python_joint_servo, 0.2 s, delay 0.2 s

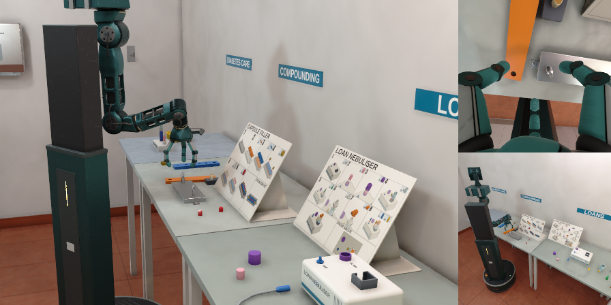R joints 61 -7 117 42 -109 99, 259 -182 98, -1 0 -100, -82 -57 1, 91, tips 0 -54 153, 47 27 152, -47 27 153. Torso joints 830. Base. Camera -1305 -1664 655, 76 60 -23, 62 -78 0
arm.servo_j([1.065, -0.115, 2.041, 0.735, -1.905, 1.730])
arm.gripper.move(0.091)
arm.move_thumb(0.000, -0.054, 0.153)
arm.move_index(0.047, 0.027, 0.152)
arm.move_middle(-0.047, 0.027, 0.153)
torso.move(0.830)
base.move(0.000, 0.000, 0.000)

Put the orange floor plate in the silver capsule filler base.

arm.servo_j([0.929, -0.098, 1.901, 0.723, -1.870, 1.572])
arm.gripper.move(0.092)
arm.move_thumb(0.000, -0.055, 0.153)
arm.move_index(0.047, 0.028, 0.152)
base.move(0.000, 0.000, -0.001)
